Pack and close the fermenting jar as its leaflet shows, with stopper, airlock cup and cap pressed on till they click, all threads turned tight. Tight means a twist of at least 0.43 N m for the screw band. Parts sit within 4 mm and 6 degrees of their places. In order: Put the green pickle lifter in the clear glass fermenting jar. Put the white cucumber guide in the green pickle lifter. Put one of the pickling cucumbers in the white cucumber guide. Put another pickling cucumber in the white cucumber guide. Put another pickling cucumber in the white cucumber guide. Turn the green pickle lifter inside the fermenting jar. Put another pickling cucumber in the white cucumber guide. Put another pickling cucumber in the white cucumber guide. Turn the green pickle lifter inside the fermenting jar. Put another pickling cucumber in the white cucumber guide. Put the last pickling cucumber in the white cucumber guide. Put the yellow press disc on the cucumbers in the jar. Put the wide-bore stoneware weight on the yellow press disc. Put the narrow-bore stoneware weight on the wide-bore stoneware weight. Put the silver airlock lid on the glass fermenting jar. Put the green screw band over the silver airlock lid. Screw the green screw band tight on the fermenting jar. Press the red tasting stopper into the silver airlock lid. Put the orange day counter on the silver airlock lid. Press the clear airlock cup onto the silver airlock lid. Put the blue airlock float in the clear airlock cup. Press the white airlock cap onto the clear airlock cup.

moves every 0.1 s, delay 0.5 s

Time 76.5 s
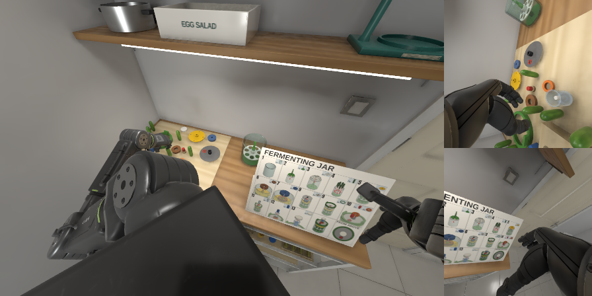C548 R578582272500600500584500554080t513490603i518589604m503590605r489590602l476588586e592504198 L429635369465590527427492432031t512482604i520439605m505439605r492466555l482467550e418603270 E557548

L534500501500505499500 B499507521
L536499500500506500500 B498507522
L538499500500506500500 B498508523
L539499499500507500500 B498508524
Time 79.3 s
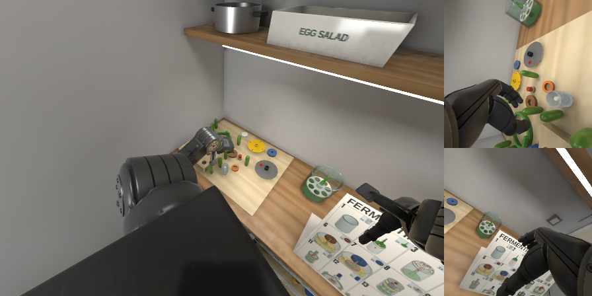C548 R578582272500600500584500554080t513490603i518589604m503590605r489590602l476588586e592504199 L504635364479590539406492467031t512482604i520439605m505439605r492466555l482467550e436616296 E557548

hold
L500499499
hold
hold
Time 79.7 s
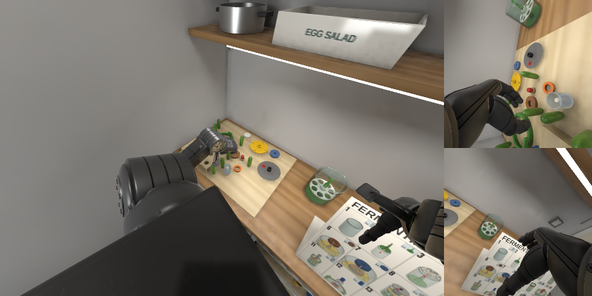C548 R578582272500600500584500554080t513490603i518589604m503590605r489590602l476588586e592504199 L506635363480590539405493469031t512482604i520439605m505439605r492466555l482467550e437617297 E557548

hold
hold
E497500
E479501
E449502
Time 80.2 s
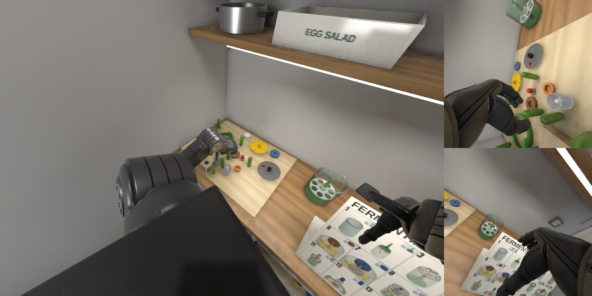C548 R578582272500600500584500554080t513490603i518589604m503590605r489590602l476588586e592504199 L506635363481590539405493469031t512482604i520439605m505439605r492466555l482467550e437617297 E557548

E416503
E395504
E393504
E413503
E446502
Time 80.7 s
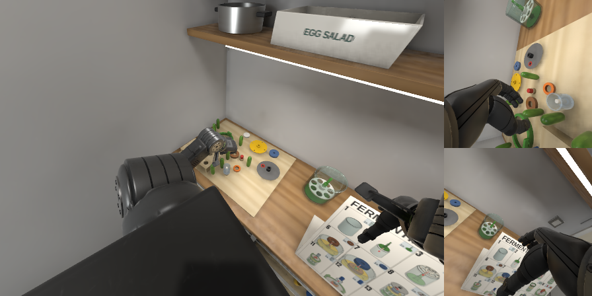C548 R577582275500600500582500558080t513490603i518589604m503590605r489590602l476588586e593504202 L501635363479590538406493466031t512482604i520439605m505439605r492466555l482467550e435617295 E555548

hold
hold
hold
hold
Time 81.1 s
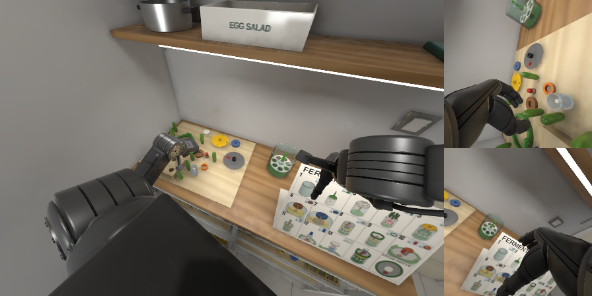C549 R557582298500600500557500582080t513490603i518589604m503590605r489590602l476588586e597504236 L455635355467590529424493435031t512482604i520439605m505439605r492466555l482467550e417616268 E535549

hold
hold
L498498498500503502500t500504500i500496500m500496500e492494499
L496496496501507503500e484488498
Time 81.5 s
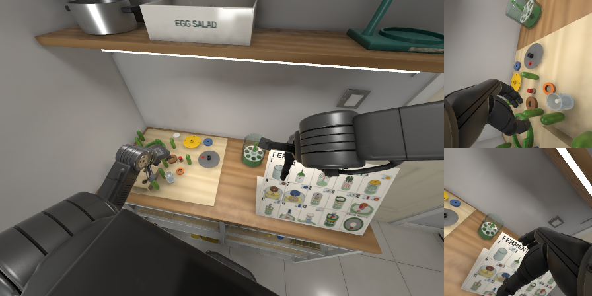C550 R543581307500600500541500591080t513490603i518589604m503590605r489590602l476588586e594504254 L433635345463590522437493422031t512482604i520439605m505439605r492466555l482467550e411616252 E524549

L493495494501511506500e473479496
L491494493502515507500e471476494
L490498492502516508500e474476492
L490504493502516508500e481481490
L493512494501512506500
L496518496501508504500
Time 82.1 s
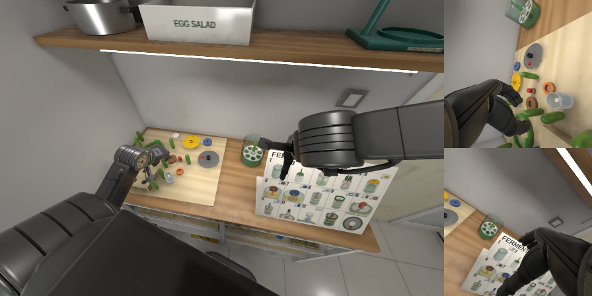C550 R543582308500600500540500591080t513490603i518589604m503590605r489590602l476588586e594504254 L432634344462589524435492425037t512485604i520436606m505436605r492466555l482467550e407614251 E524549

L499516497
hold
hold
hold
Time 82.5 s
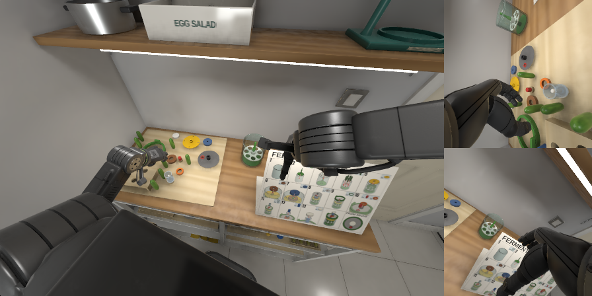C550 R543581308500600500540500591080t513490603i518589604m503590605r489590602l476588586e594504254 L430633343459586531425488434038t512486604i520435606m505435605r492466555l482467550e402608249 E524549

hold
hold
L500510499t501493500i500506500m500506500
L501521499t501488500i500512500m500511500
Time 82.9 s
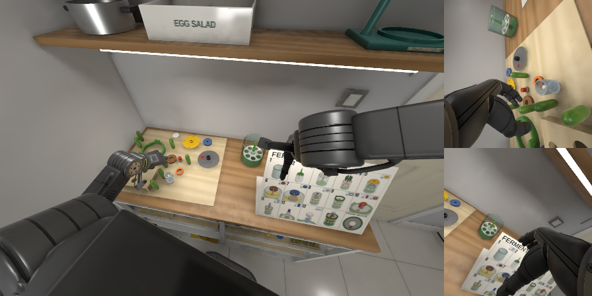C550 R543581308500600500540500591080t513490603i518589604m503590605r489590602l476588586e594504254 L428638342459584534421486440039t512486604i520435606m505435605r492466555l482467550e401607247 E524549

L501530499i500512500m500512500
L501530498t500495499i500502499m500502499
L501522498t499500500i500503500m500501500
Lt500501500m500501500
Lt500496499i500505499m500505499r500500499l501500499
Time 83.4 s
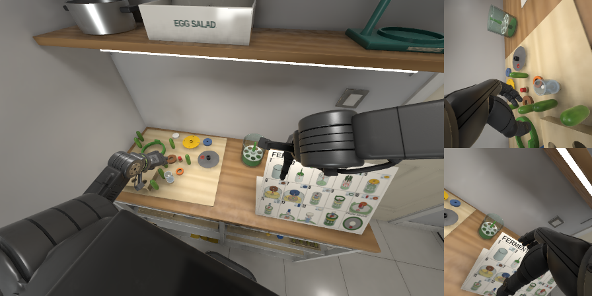C550 R543581308500600500540500591080t513490603i518589604m503590605r489590602l476588586e594504254 L428640342459584534421486440033t512483604i520438606m505438605r492466555l482467550e401607246 E524549

Lt500499500i500502500m500502500r500501501l501500500
Li500502500
Lt500496499i500503499m500501500r500500499l500500499
Lr500500497l500500498
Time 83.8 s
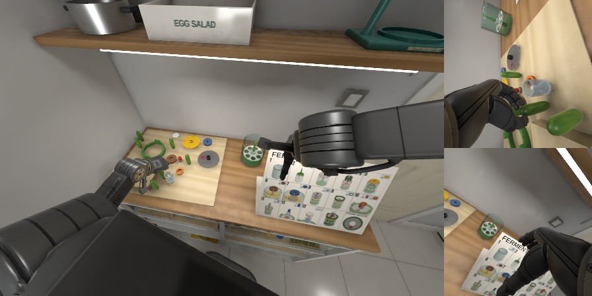C550 R543581308500600500540500591080t513490603i518589604m503590605r489590602l476588586e594504254 L428648342459584534422486440019t513476604i520445605m505444605r492466555l482467550e403609245 E524549

Lt501494499i499503499m500502499
L500497499r500500498l500500498
L500486499r500500498
L501472500i500504499l500499498
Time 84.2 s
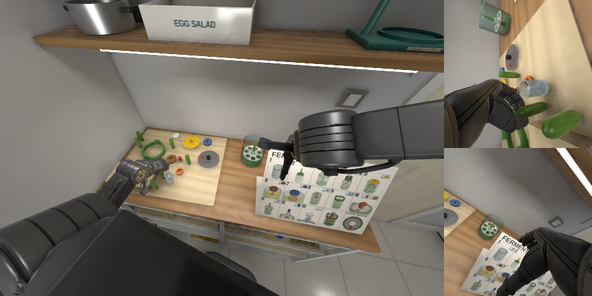C550 R543581308500600500540500591080t513490603i518589604m503590605r489590602l476588586e594504254 L428649342459584534421486440016t512476604i520448606m505447605r492467555l483467550e403609245 E524549

L506457503500501500500
L513448507500503500500r499499499
L527447516500506500500
L539452525500510500500t500495499i499504499m500502499r500499499e484483559
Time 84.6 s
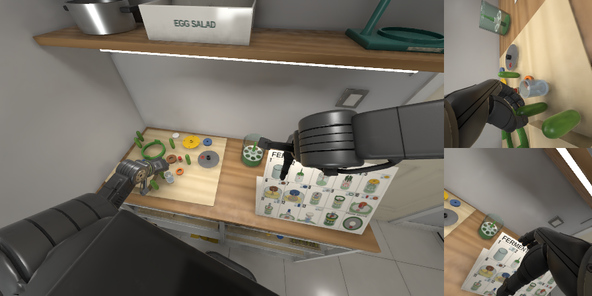C550 R543581308500600500540500591080t513490603i518589604m503590605r489590602l476588586e594504254 L428649342459584534421486440015t513475604i520448605m505447605r492466552l482467547e403609245 E524549

L549457532500511499500r500499499e481472572
L554460534500512499500e482461579
L556463534500511499500e487454581
L558465532500509499500e499455581
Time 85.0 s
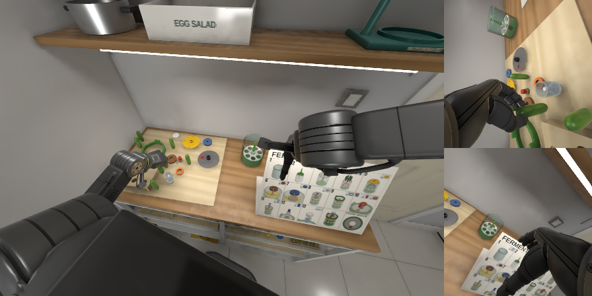C550 R543581308500600500540500591080t513490603i518589604m503590605r489590602l476588586e594504254 L432635345460584536420486442014t513475604i520448605m505447605r492466551l482466546e400606251 E524549

L560469530e511463577
L562472528e526477571
L565476527500499498500e540490565
L568479525500497498500e550497561
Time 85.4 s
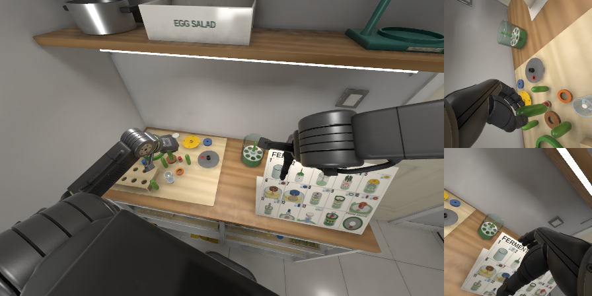C550 R543581308500600500540500591080t513490603i518589604m503590605r489590602l476588586e594504254 L447622355465585540414487452014t512475604i520448605m505447605r492465550l482466546e395597274 E524549

L572481524500495498500t502494499e558498558
L574482522501494499500e562492555
L577484519501491499500e562477555
L578486516501488499500e562460554
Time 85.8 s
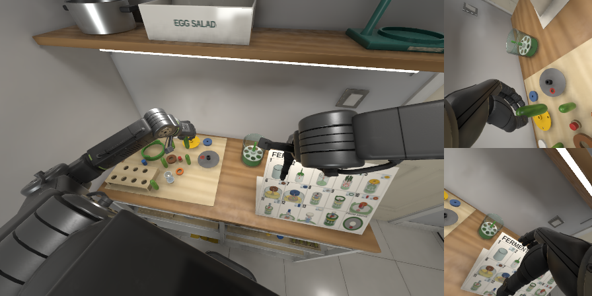C550 R543581307500600500540500591080t513490603i518589604m503590605r489590602l476588586e594504254 L464614364466585541412486455014t512475604i520448605m505447605r492465550l482466546e397589292 E524549

L579489513501484499500e565444552
L578491511501481499500t500495499m500502500e572434546
L576493508502478499500t500496499i499503499e581429537
L573495506502476499500m500501500e588434525
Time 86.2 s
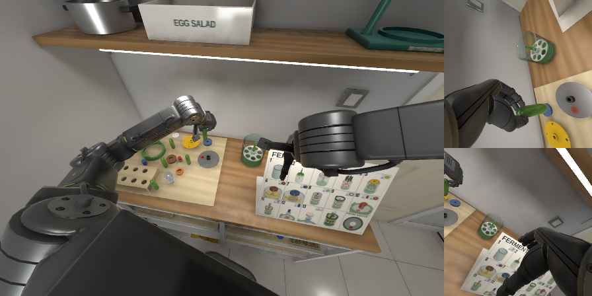C550 R543581307500600500540500591080t513490603i518589604m503590605r489590602l476588586e594504254 L484609371465586538414487450014t513475605i520448605m505447605r492465550l482466546e413588310 E524549

L570499504502475499500t501497499r500500501e591445512
L564503503502476499500i500502500l500500501e591459501
L548512502502482499500t501498499r500501502e572476495
L530518500502489499500t500496499e550489494
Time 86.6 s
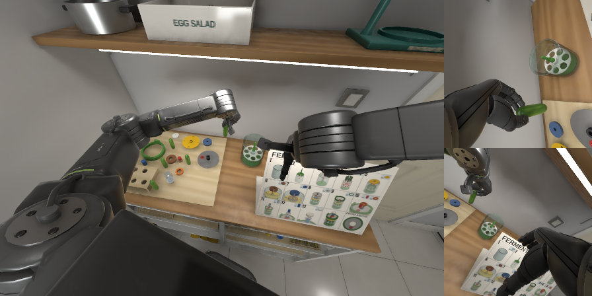C550 R543581307500600500540500591080t513490603i518589604m503590605r489590602l476588586e594504254 L508607375460586531424487437014t513475605i520448605m505447605r492465550l482466545e433575326 E524549

L515517499i500503499e525497495
Lt500495499m500502499
L501505499r500499499
Li499503499
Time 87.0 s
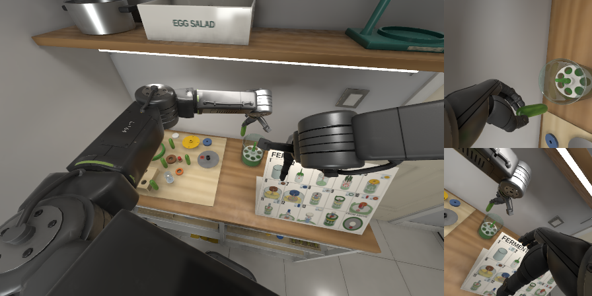C550 R543581307500600500540500591080t513490603i518589604m503590605r489590602l476588586e593503254 L530608377452586519445488418015t513475604i520448606m505447605r492465551l482466546e464555332 E524549

Lt501494499i499504499m500503499l500500499
Lt501495499i499503499m500502499r500500499
hold
hold
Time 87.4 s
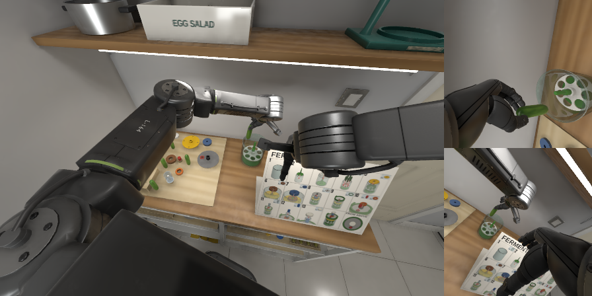C550 R543581307500600500540500591080t513490603i518589604m503590605r489590602l476588586e593503254 L534612377452586518448489415014t513475604i520448606m505447605r492466552l482466546e471554331 E524549

hold
L498499499
hold
hold
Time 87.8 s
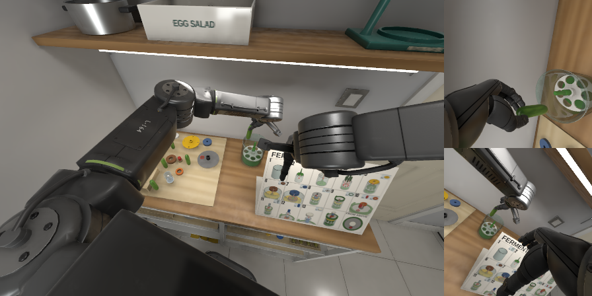C550 R543581307500600500540500591080t513490603i518589604m503590605r489590602l476588586e593503254 L534613377452586518448489415014t513475604i520448606m506448605r492465551l482466546e471554331 E524549

hold
L500509498499502497500e500501501
L500520498498504495500e497504501
L499539498498504495500e500514500
L499553499e503524497
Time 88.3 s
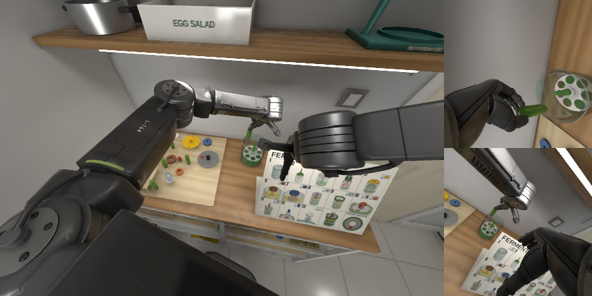C550 R543581307500600500540500591080t513490603i518589604m503590605r489590602l476588586e594503254 L534613377452586518448489415014t513475604i520448605m506448605r492465550l482466546e471554331 E524549

L499564499e509533494
L499567499e513541492
L500561498
L499551497
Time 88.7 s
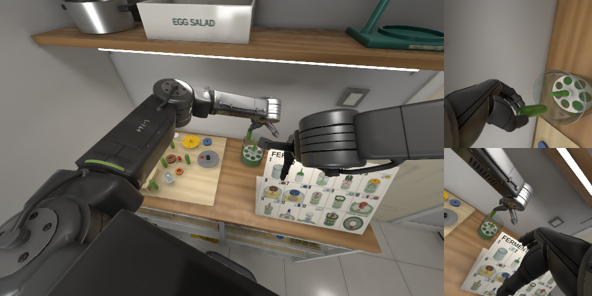C550 R543580307500600500540500591080t513490603i518589604m503590605r489590602l476588586e594503253 L534617377456588519445490417014t513475604i520448605m506448605r492465550l482466546e470554331 E524549

L499538497
L499526498
L499515499
L500507499
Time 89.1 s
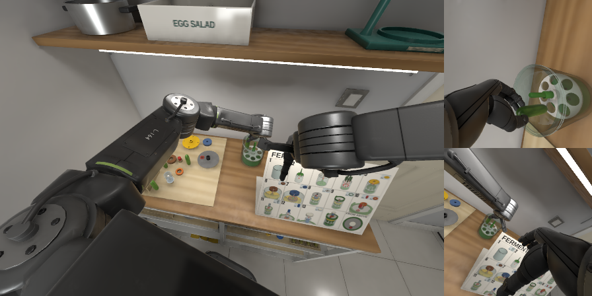C550 R543581307500600500540500591080t513490603i518589604m503590605r489590602l476588586e594504254 L534635377457588518445490417014t513475604i520448605m506448605r492465550l482466546e472562330 E524549

hold
hold
hold
L499500499t500496499i500502500m500501500
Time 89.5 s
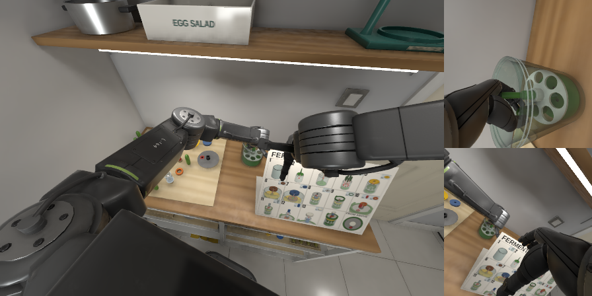C550 R543581307500600500540500591080t513490603i518589604m503590605r489590602l476588586e593503254 L534647377457588518444490417014t513475604i520448605m506448605r492465550l482466546e475572327 E524549

Lt500499500i500501500
Lt500501500i500499500m500499500
Lt500501500m500499500
Lt501502500i500498500m500498500
Lt501502500i500497500m500497500
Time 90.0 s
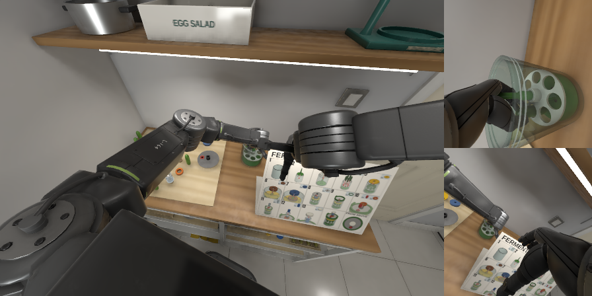C550 R543581307500600500540500591080t513490603i518589604m503590605r489590602l476588586e594504254 L534648377457588519444490417014t513475604i520448606m506447605r492465550l482466546e475573327 E524549

hold
Lt500501500i500497500r500500502l500500501
Lr500501502
Lr500501504
L499497499l500500501
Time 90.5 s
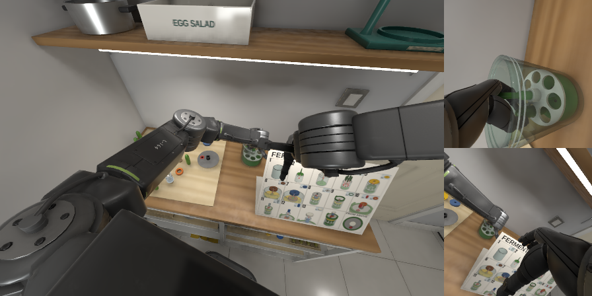C550 R543581307500600500540500591080t513490603i518589604m503590605r489590602l476588586e593503254 L534648377457588519444490417018t513477605i520447606m506446605r492465550l482466546e475573327 E524549

L499487499l500500501
L499474499r500500502l500500501
L500459499r500500501l500500501
L499449499l501501503e489471508
L499449499e490471507
L499456499500500500500e492475505
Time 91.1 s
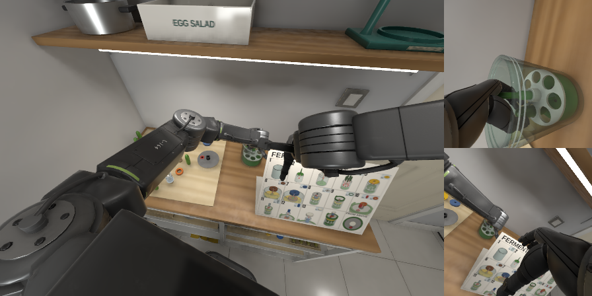C550 R543581307500600500540500591080t513490603i518589604m503590605r489590602l476588586e593503254 L534648377457588519444490417022t513478605i520444606m506444605r492466554l482466547e475573327 E524549

L499471499e496484503
hold
hold
hold
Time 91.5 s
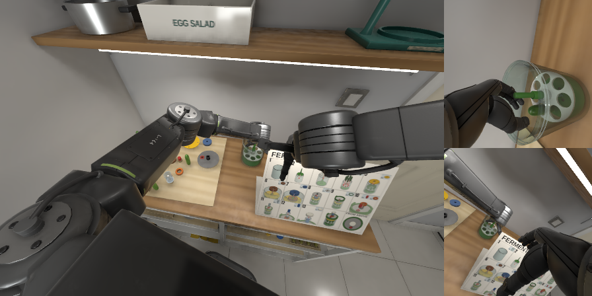C550 R543581307500600500540500591080t513490603i518589604m503590605r489590602l476588586e593503254 L534636377457588519444491418022t513478605i520443606m506444605r492466555l482467549e471565330 E524549

hold
hold
L492497495501504500500t500505500i500495500m500494501
L484494491501509500500t500508500i500491500m500491501
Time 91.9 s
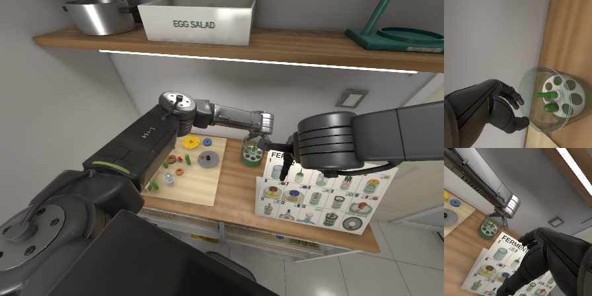C550 R543582307500600500540500591080t513490603i518589604m503590605r489590602l476588586e594504254 L534628377457589519444491418022t513478605i520443606m506444605r492466555l482467550e470561331 E524549

L473490486501515501500m500492500
L464488482501520501500
L458486479501523501500
L454485478501525501500
L452486477501525501500e432484494
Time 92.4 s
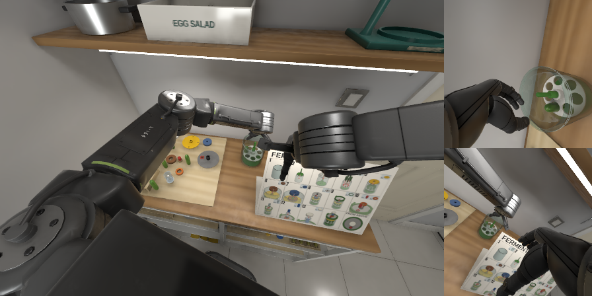C550 R543581307500600500540500591080t513490603i518589604m503590605r489590602l476588586e593503254 L533627377457588519444491418023t513479605i520443606m506443605r492466555l482467550e469560331 E524549

L450486476501525501500e430485487
L448488474502525501500e430486482
L445488473502525501500
L442489471502526501500
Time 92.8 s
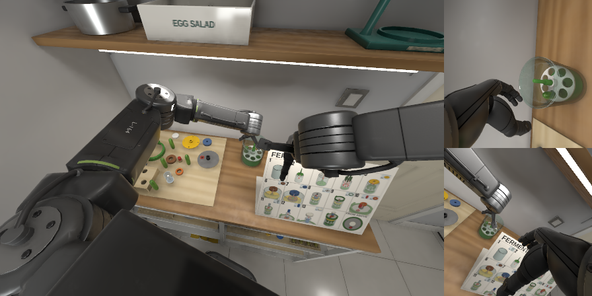C550 R543581307500600500540500591080t513490603i518589604m503590605r489590602l476588586e594504254 L524624373461588528430492429038t513486605i520435606m506435605r492466555l482467550e455557332 E524549

L438490470502525501500
L435493468502524501500
L433495468502523501500
L433497467502522500500
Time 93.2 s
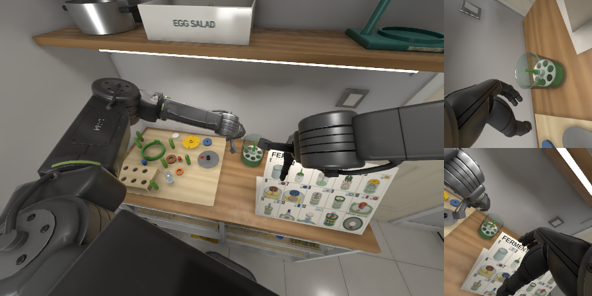C550 R543581307500600500540500591080t513490603i518589604m503590605r489590602l476588586e594503253 L508619366471586541412492453038t513486605i520435606m506435605r492466555l482467550e428551328 E524549

L433498468502520500500
L434501468503518499500
L434504468503516499500
L434508469503513500500
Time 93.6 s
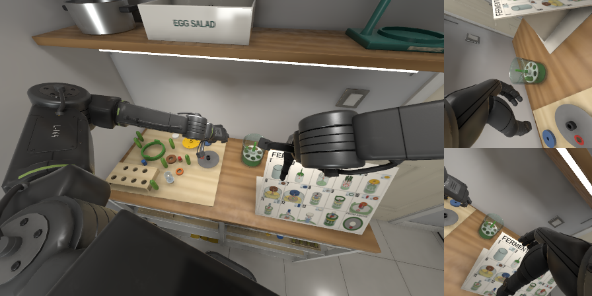C550 R543581307500600500540500591080t513490603i518589604m503590605r489590602l476588586e594504254 L492617358480585549404492475038t513486605i520435606m506435605r492466555l482467550e410550318 E524549

L434512469503510500500
L434516470503507500500
L435520470503504500500
L435524471503502500500
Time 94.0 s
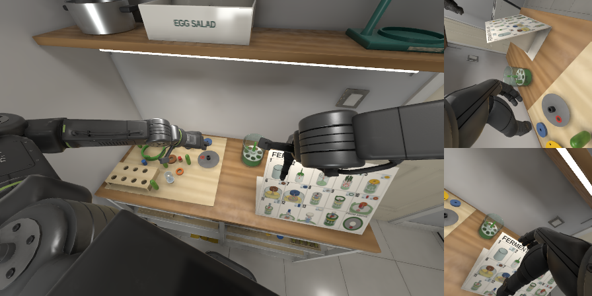C550 R543581307500600500540500591080t513490603i518589604m503590605r489590602l476588586e594504254 L469616348493584554400492499038t513486605i520435606m506435605r492466555l482467550e385557288 E524549

L437527471503500500500e501510436
L440530473e505517442
L447533475502499500500
L462534481
